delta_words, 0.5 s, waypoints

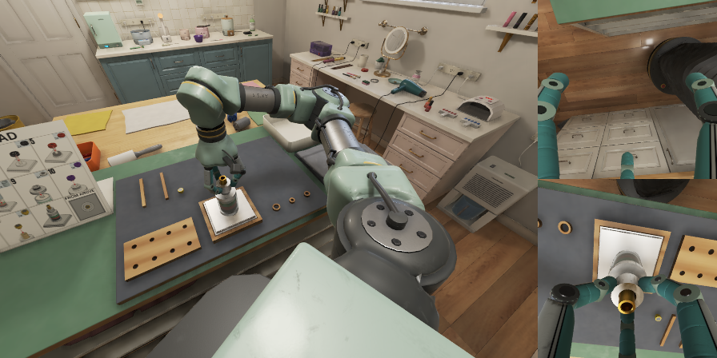R -120 396 378, 0 100 0, -99 0 -12, 31, tips 0 -23 146, 19 12 146, -21 12 146. L -490 292 -139, 0 100 0, 63 0 77, 142, tips 0 82 147, 71 -41 147, -71 -41 147. Base. Head -51 45. Camera 553, 0 71 71, 100 0 0

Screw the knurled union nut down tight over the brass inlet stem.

R down 1 away 1 ccw 17 open 10t500494500i505503501m495503500 L right 0
